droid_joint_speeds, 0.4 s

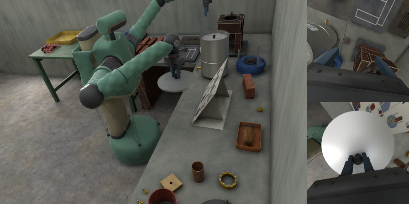R joints 130 67 -107 121 -67 99 -9, 590 -348 329, 0 0 -100, 89 -45 1, 27. L joints 147 64 -128 97 114 -102 28, 687 520 413, 0 0 -100, 0 100 0, 110. Torso joints 468. Camera 884 -1463 1002, -31 75 -58, 95 27 -17

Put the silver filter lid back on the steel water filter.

[-0.07, -0.43, 0.15, -0.10, 0.17, -0.10, -0.10, 0.99, 0.00, 0.01, 0.00, 0.01, 0.00, 0.00, 0.00, 0.00, 0.001]
